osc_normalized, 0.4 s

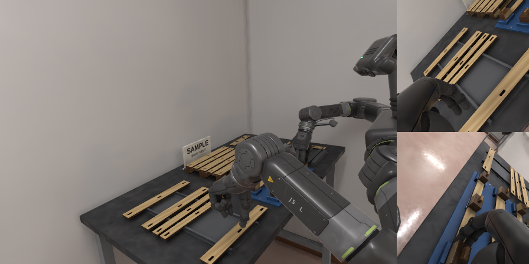R 383 -133 37, 0 1 -100, 0 100 1, 33, tips 14 22 124, 24 71 125, 7 71 125, -10 42 56, -22 42 51. L 335 453 128, 0 0 -100, -96 29 0, 41, tips 15 -19 125, 24 -75 126, 6 -75 126, -10 -40 66, -21 -39 60. Base. Camera 14 907 502, 65 -71 -27, -75 -66 -8

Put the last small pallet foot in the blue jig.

[0.005, 0.002, 0.053, 0.000, 0.000, 0.000, 0.14, -0.002, -0.033, 0.001, 0.000, 0.021, 0.001, 0.000, 0.022, 0.002, 0.000, 0.000, 0.000, 0.000, 0.000, 0.000, 0.000, 0.000, 0.000, 0.000, 0.000, 0.000, 0.14, 0.000, 0.000, 0.000, 0.000, 0.000, 0.000, 0.000, 0.000, 0.000, 0.000, 0.000, 0.000, 0.000, 0.000, 0.000, 0.000, 0.000, 0.000]
